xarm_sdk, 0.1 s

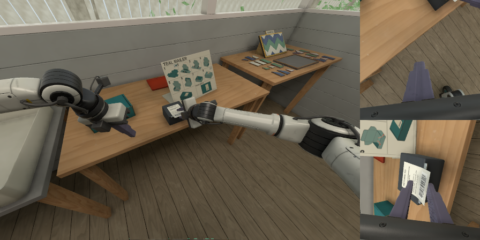R 638 -3 898, 68 35 -64, -57 -30 -77, 30. L 443 189 970, 27 -21 -94, -6 -98 20, 0. Base. Head 0 46. Camera 150 0 1348, 70 0 -72, 0 -100 0
right.set_servo_cartesian([638.4, -3.2, 897.6, -130.0, 0.0, -62.6])
right.set_gripper_position(198)
left.set_servo_cartesian([442.8, 189.3, 969.9, 167.9, -16.1, -0.1])
left.set_gripper_position(0)
base.move(0.0, 0.0, 0.0)
head.move(0.0, 45.9)

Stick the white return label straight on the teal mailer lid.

right.set_servo_cartesian([640.3, -2.8, 897.2, -129.8, 0.0, -62.5])
right.set_gripper_position(197)
left.set_servo_cartesian([443.3, 189.5, 969.5, 167.9, -16.1, -0.1])
base.move(0.1, 0.0, 0.0)
head.move(-0.2, 45.9)
